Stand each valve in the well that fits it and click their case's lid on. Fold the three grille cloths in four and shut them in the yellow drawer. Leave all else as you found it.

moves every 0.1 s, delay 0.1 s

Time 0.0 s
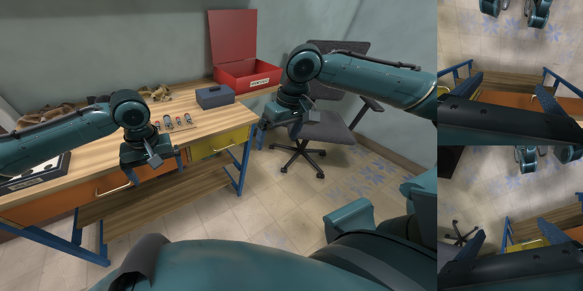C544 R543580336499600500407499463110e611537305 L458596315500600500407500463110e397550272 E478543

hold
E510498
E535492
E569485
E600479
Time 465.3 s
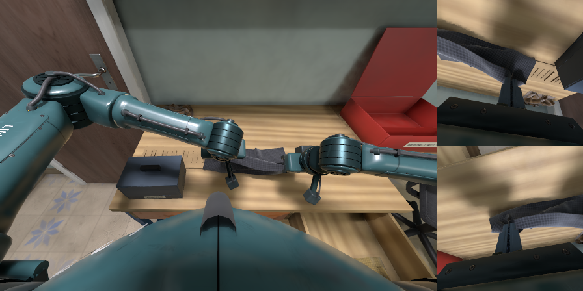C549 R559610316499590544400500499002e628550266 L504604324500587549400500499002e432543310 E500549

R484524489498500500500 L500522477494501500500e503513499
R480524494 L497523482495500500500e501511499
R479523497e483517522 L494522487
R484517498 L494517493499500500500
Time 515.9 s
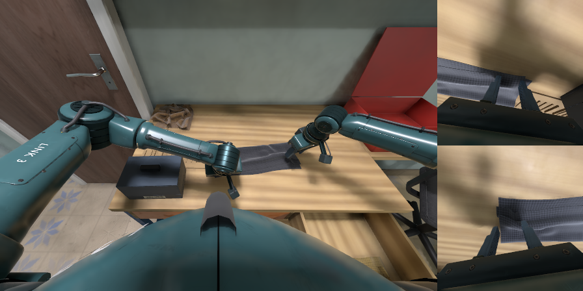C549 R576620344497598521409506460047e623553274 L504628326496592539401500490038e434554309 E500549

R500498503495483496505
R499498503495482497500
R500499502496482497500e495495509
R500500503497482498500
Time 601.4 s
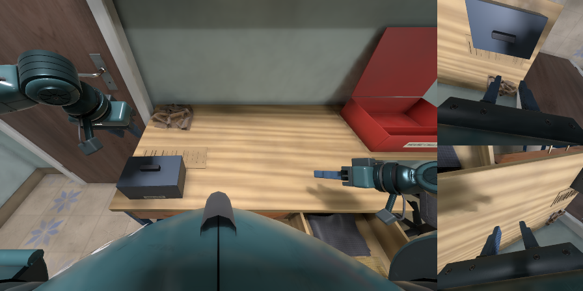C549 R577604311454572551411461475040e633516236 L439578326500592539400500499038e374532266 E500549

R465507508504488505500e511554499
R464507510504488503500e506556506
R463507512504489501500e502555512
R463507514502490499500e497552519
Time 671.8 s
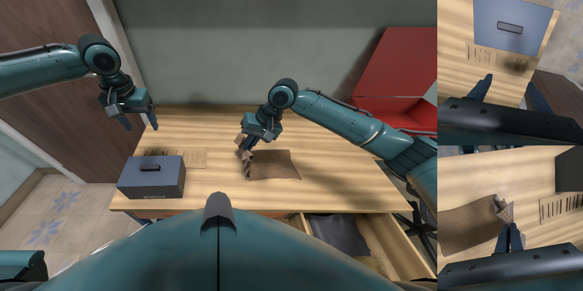C549 R528603336469595501405469500004e605563291 L441584339500599510400500499073e385530283 E500549

R517500500500500507500
R517501500500500506500
R516503500500500506500
R516505500500500506500
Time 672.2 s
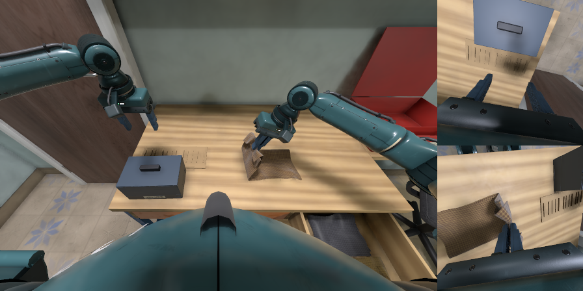C549 R535603336460592500408460499004e612564284 L441584339500599510400500499073e385530283 E500549

R516506500500500507500
R516506501500500506500e513497486
R516506500500500506500e511498487
R515506500500500506500
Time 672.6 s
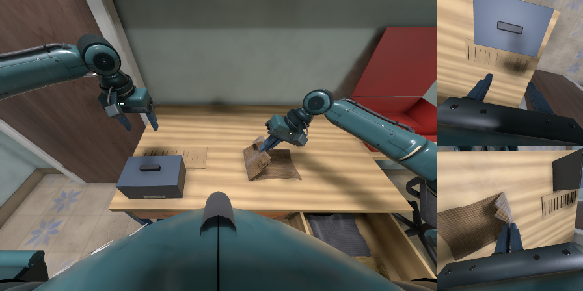C549 R542606336452588500412452499004e617564278 L442584339500599510400500499073e385530283 E500549

R515508500500500506500
R515508500500500506500
R514509500499500506500
R514510500499500505500
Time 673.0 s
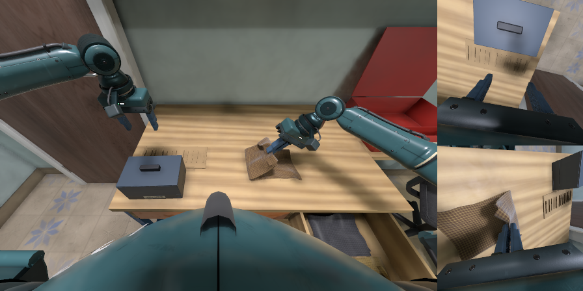C549 R549609336444583500417444499004e621565272 L441584339500599510400500499073e385530283 E500549

R513512500500500505500
R513512500500500504500
R512512500500500504500
R511511501500500504500
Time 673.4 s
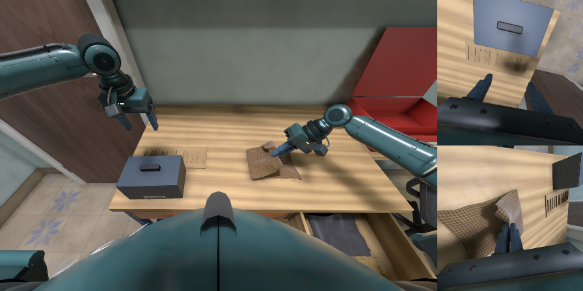C549 R555614336438579500421438499004e622566269 L442584339500599510400500499073e385530283 E500549

R509510500500500503500
R507507500500500503500
R505505500
hold
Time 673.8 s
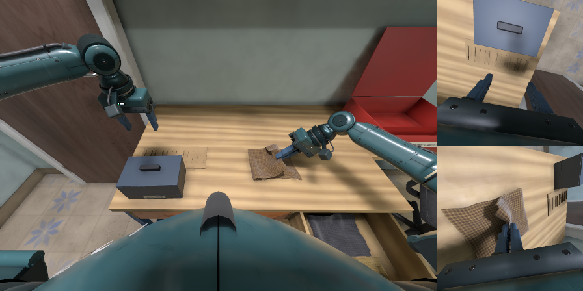C549 R558618336434575500425434499004e622567267 L441584339500599510400500499073e385530283 E500549

R501501500
hold
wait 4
R501503500500500501500
R503507500
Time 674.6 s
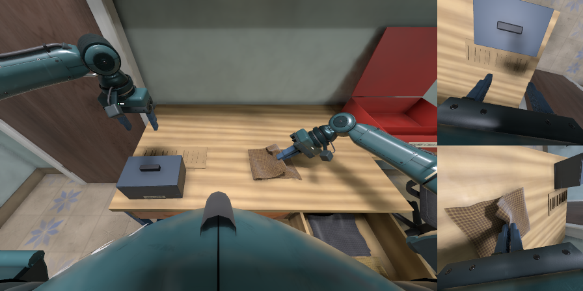C549 R559619336434575500425434499004e622567267 L441584339500599510400500499073e385530283 E500549

R504510499500500502500
R505510499
R504509500500500501500
R504508500500501501500
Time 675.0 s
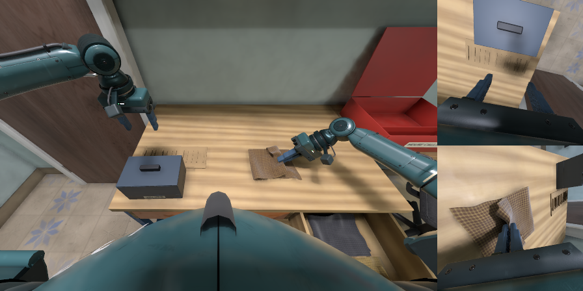C549 R561623336433574500426433499004e622569266 L442584339500599510400500499073e385530283 E500549

R502505500
hold
hold
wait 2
R499498500500499500505
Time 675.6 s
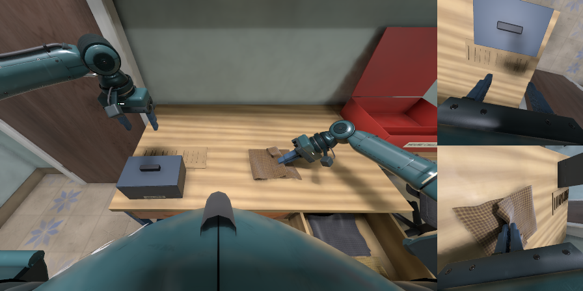C549 R561624336432573500427432500004e622569266 L442584339500599510400500499073e385530283 E500549

R498497500500499500516
R498495500500500500500
R499494500500500499500
R503492500500500497500
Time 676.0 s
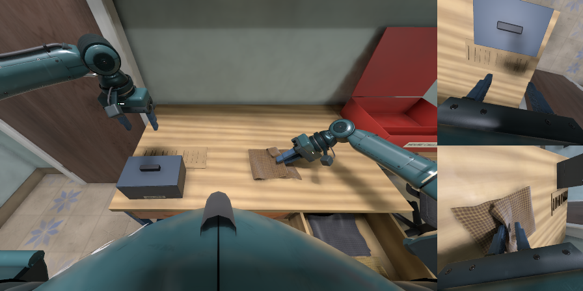C549 R561622336432574500426432499020e622569266 L442584339500599510400500499073e385530283 E500549

R506491500500500495500
R508490500500500495500
R508490500500500495500
R508491500500500494500
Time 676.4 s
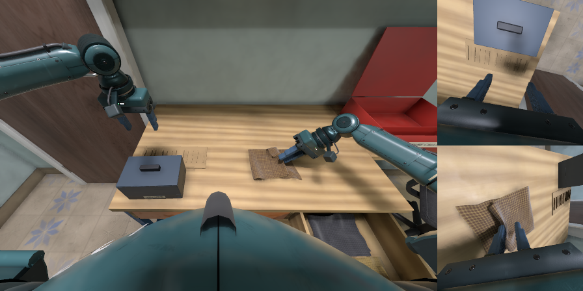C549 R563618336437578500422437499020e624566266 L441584339500599510400500499073e385530283 E500549

R507491500500500494500
R505491500500500492500
R501492500500500490497
R496493500500500488500
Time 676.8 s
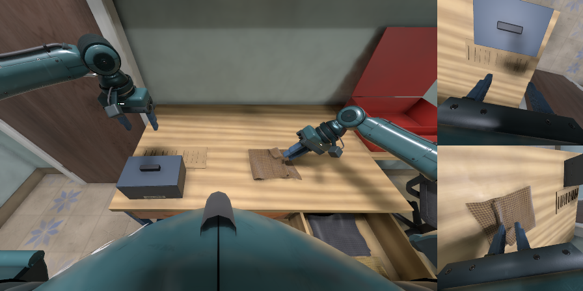C549 R566614336446584500416446499020e624563267 L442584339500599510400500499073e385530283 E500549

R493494500500500486496
R493494500500500485500
R493494500500500486500e493494515
R494495500500500488500
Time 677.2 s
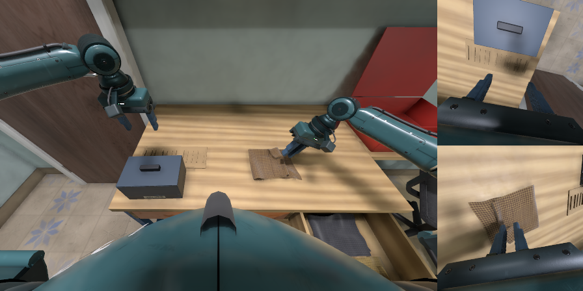C549 R563612336465594500406465500016e622561273 L442584339500599510400500499073e385530283 E500549

R496496500501500491500
R498498500500500495500
hold
hold
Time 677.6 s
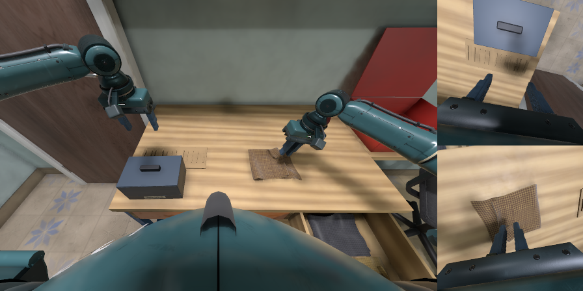C549 R561610336475597500403475500016e620560276 L442584339500599510400500499073e385530283 E500549

hold
R497501501500500499497
R494502503500500497496
R490504506501500495500
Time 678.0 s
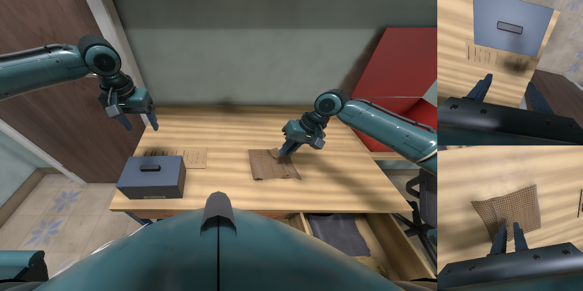C549 R561611336476597500403476500012e619561277 L442584339500599510400500499073e385530283 E500549

R487506508501500494500
R486506508500500493500
R486506509500500493497
R487508509500500493500
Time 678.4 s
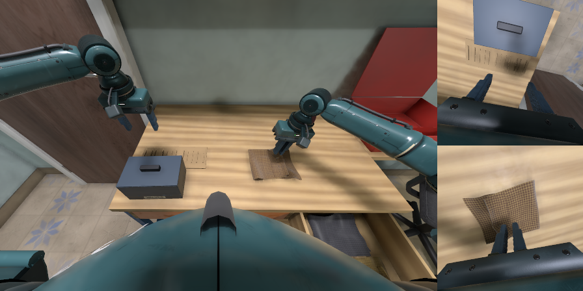C549 R555613339486599500401486500008e612563284 L441584339500599510400500499073e385530283 E500549

R489509509500500493500
R490511509500500493500
R490511509501500494500
R492509507500500495500
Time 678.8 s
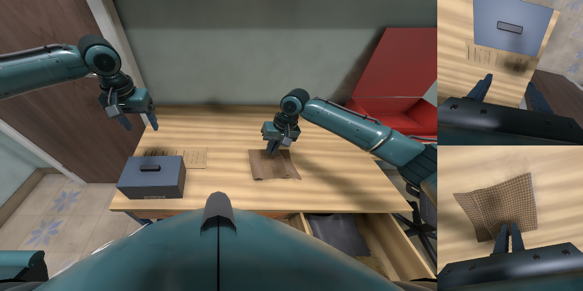C549 R550617343496600500400496500008e604565291 L442584339500599510400500499073e385530283 E500549

R495506505500500497503
R498503503500500498503
R500501501501500499496
hold
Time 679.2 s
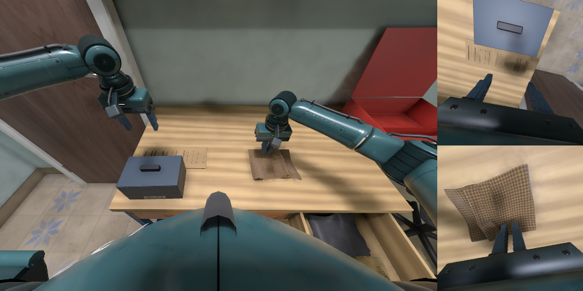C549 R548620345500600500400500500006e602565293 L442584339500599510400500499073e385530283 E500549

hold
hold
hold
R500503500
R500506500
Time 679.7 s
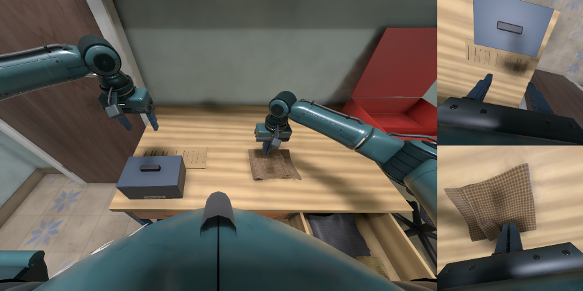C549 R548620345500600501400500500004e602565292 L442584339500599510400500499073e385530283 E500549

R500508501
R500508501
R500509501
R500509501
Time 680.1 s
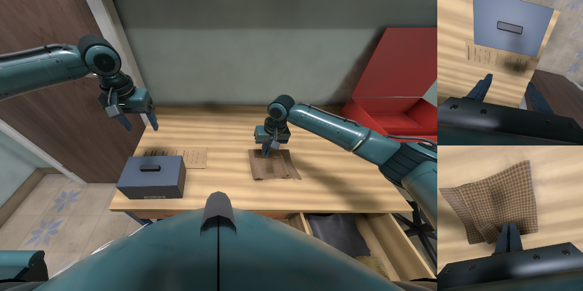C549 R548624345500600501400500500004e601567292 L442584339500599510400500499073e385530283 E500549

R500509501
R500509500
R500508500
R500506501
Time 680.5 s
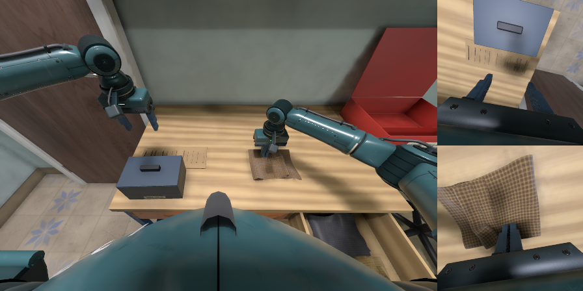C549 R549628346501600501400501500004e600568292 L442584339500599510400500499073e385530283 E500549

R500504501
hold
hold
R502500500500500500508
R504500500499500500515
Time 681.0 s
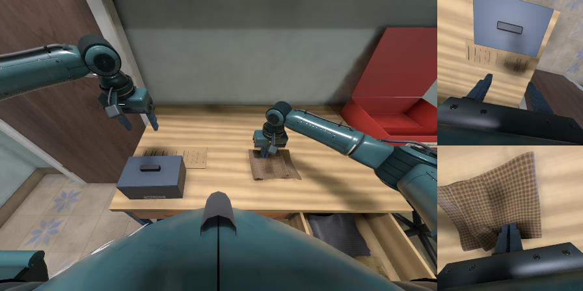C549 R549628346500600501400500499004e600568292 L442584339500599510400500499073e385530283 E500549

R504500500
R504500500500500500509
R504500500
R504500500500500500508
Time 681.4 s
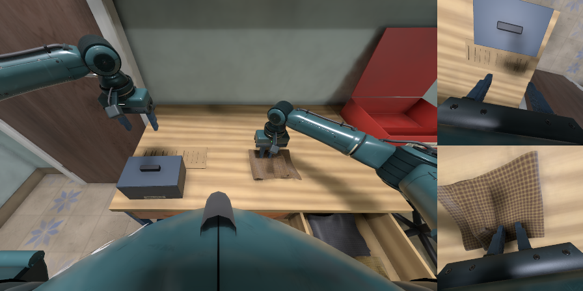C549 R550628346500600500400500499025e601568291 L442584339500599510400500499073e385530283 E500549

R505500500
R505501500500500500507
R504501500
R503500500500500500507
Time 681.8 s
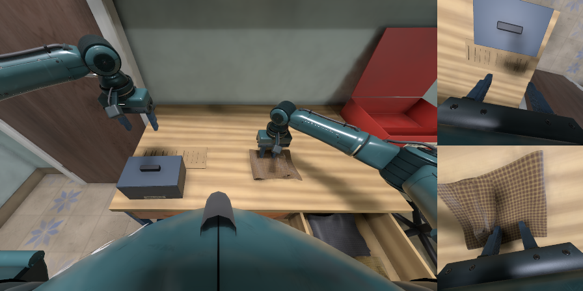C549 R552628346500600500400500499039e602568290 L442584339500599510400500499073e385530283 E500549

R504500500
R504500500500500500507
R504500501
R504501501500500500507
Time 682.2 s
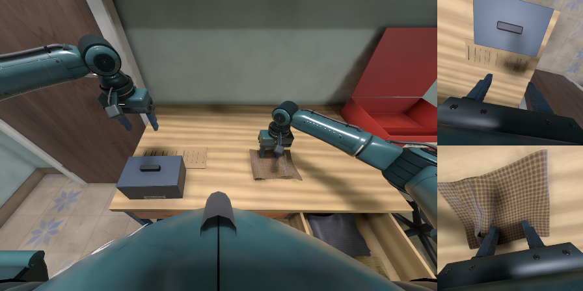C549 R554628346500600500400500499053e603568290 L442584339500599510400500499073e385530283 E500549

R505501500
R504500500500500500507
R504500500
R504500500500500500507
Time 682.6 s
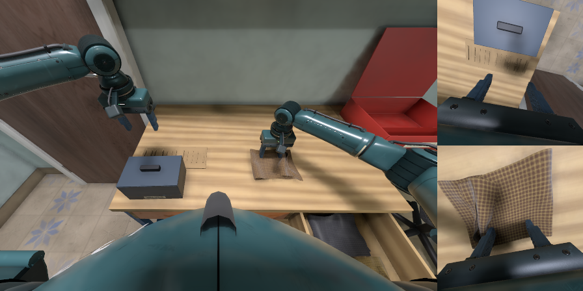C549 R556628346500600500400500499067e604568289 L442584339500599510400500499073e385530283 E500549

R504501500
R504501500500500500507
R504500500
R504500500500500500508
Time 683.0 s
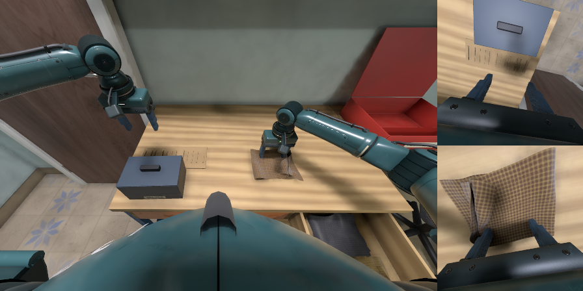C549 R557628346500600500400500500081e605567288 L442584339500599510400500499073e385530283 E500549

R505501501e503496500
R505501501500500500507
R504500500 L500500500
R504500500500500500507
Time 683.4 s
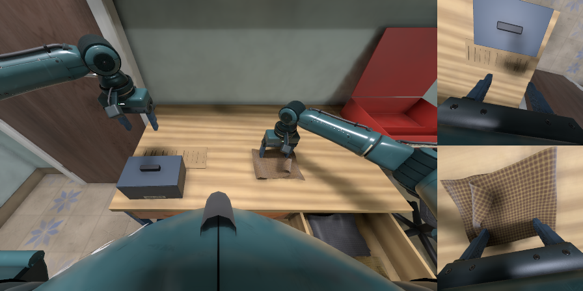C549 R559628346500600500400500500096e606566288 L442584339500599510400500499073e385530283 E500549

R504501500
R504501500500500500507
R504500500
R504501500
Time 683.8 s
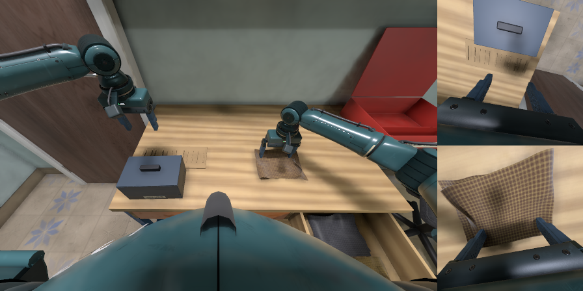C549 R561628346500600501400500499109e607566288 L442584339500599510400500499073e385530283 E500549

R503501500
hold
hold
hold
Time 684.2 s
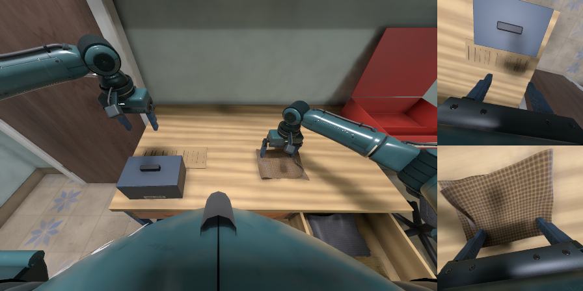C549 R562628346500600501400500499109e608566287 L442584339500599510400500499073e385530283 E500549

R502499500
R504497500
R506494500
R508492500
R509492499
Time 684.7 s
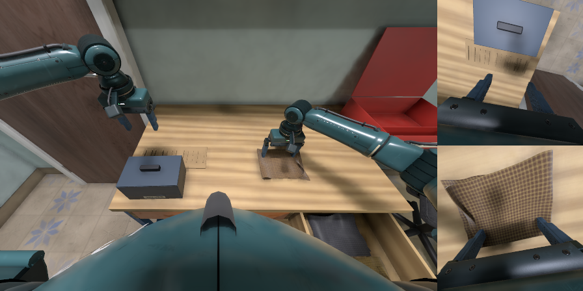C549 R564626346500600500400500499109e609565286 L441584339500599510400500499073e385530283 E500549

R509492498500500500495
R504492496
R500491494500500500495
R498490492
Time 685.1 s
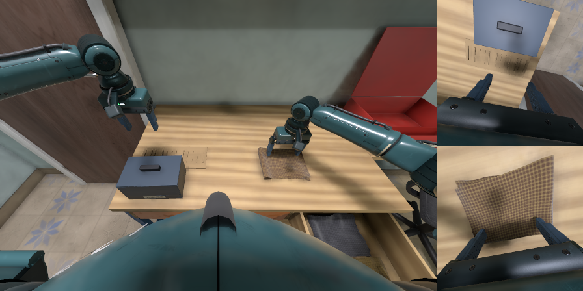C549 R566623345500600501400500499100e612563285 L441584339500599510400500499073e385530283 E500549

R498490492500500500495
R497491492
R497492492500500500493
R496495491
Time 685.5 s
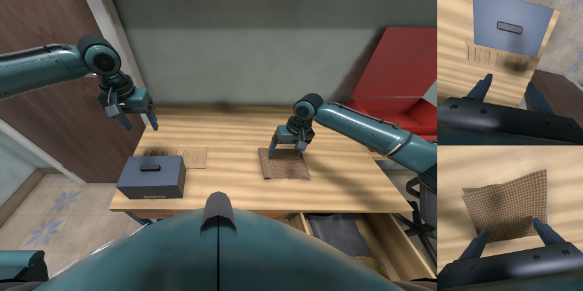C549 R565619341500600501400500499090e613562283 L442584339500599510400500499073e385530283 E500549

R494498490
R495500491499500500497
R497500494
hold
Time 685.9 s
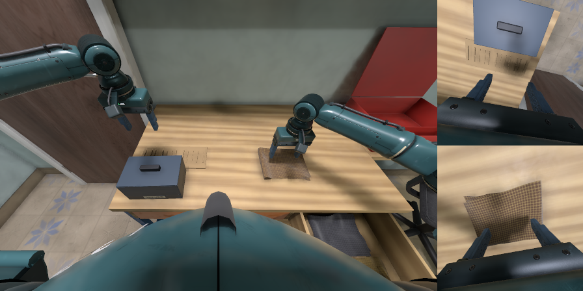C549 R563618338500600500400500499085e614562282 L441584339500599510400500499073e385530283 E500549

hold
hold
R501504500
R503508499
R504510499
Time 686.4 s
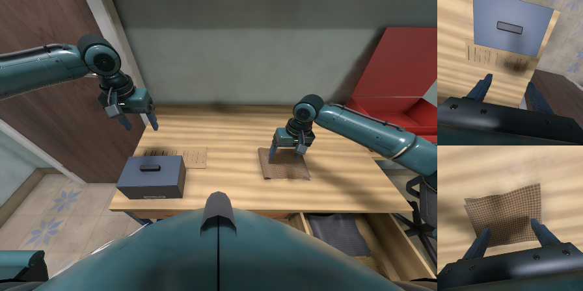C549 R563619337500600500400500499085e614562282 L441584339500599510400500499073e385530283 E500549

R504510499
R503510499
R503511499
R502511500
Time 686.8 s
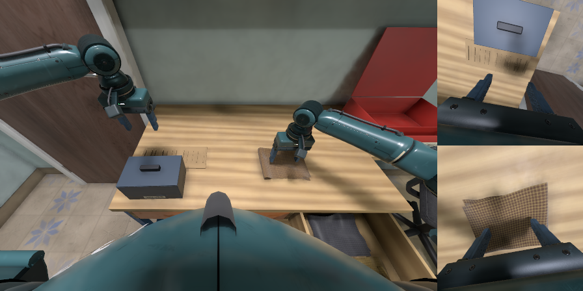C549 R565623337500600500400500499085e615564281 L442584339500599510400500499073e385530283 E500549

R501511500
R500510500
R500509500
R499505500
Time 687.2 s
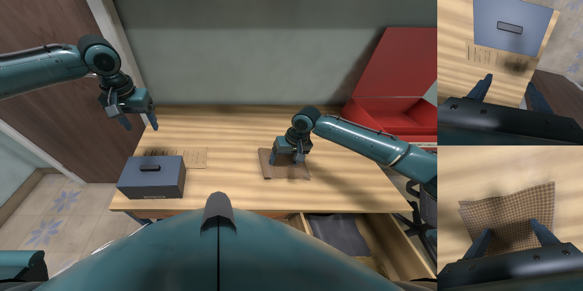C549 R566628337500600500400500499085e614565280 L441584339500599510400500499073e385530283 E500549

hold
R500502500
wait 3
R501502499
R504502497
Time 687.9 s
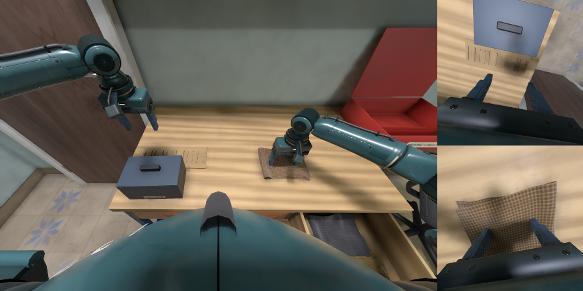C549 R566628337501600500400501499085e614565280 L441584339500599510400500499073e385530283 E500549

R507502495
R510502493
R512502491
R514502490
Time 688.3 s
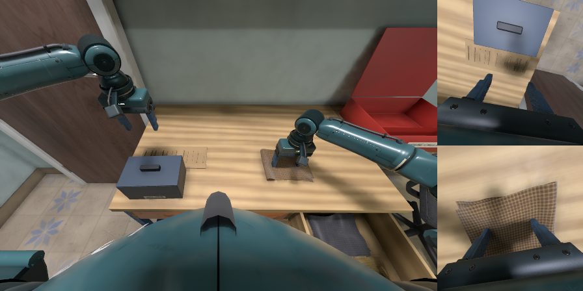C549 R569628334501600501400501499085e617565277 L442584339500599510400500499073e385530283 E500549

R514502490
R514502490
R514502490
R514502490
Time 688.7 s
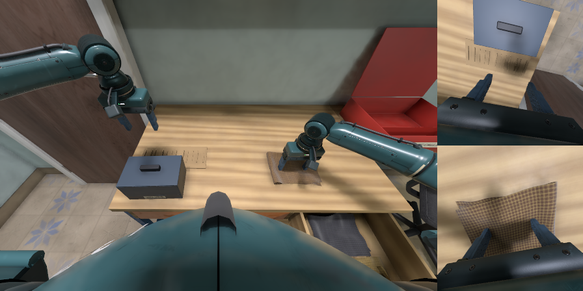C549 R575628330500600501400500499085e621563272 L442584339500599510400500499073e385530283 E500549

R514502490
R514502490
R514502490
R515502490
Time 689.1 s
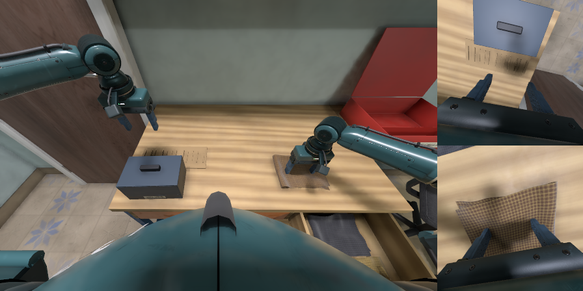C549 R581628326501600501400501499085e625560267 L442584339500599510400500499073e385530283 E500549

R514502490
R514502490
R514502490
R514502490
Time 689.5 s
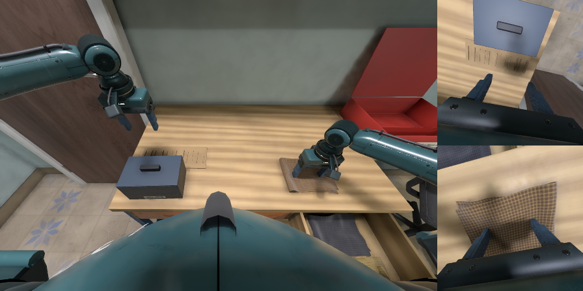C549 R587628323501600501400501499085e628558262 L442584339500599510400500499073e385530283 E500549

R514502490
R514502490
R514502490
R513502489
